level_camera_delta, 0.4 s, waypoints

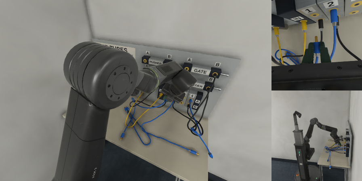R 181 453 516, -9 86 50, 83 34 -44, 14. Base. Head -63 37. Camera 1417, 0 60 80, 100 0 0

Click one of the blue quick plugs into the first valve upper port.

R512510524501497500486 B500500500 E501500
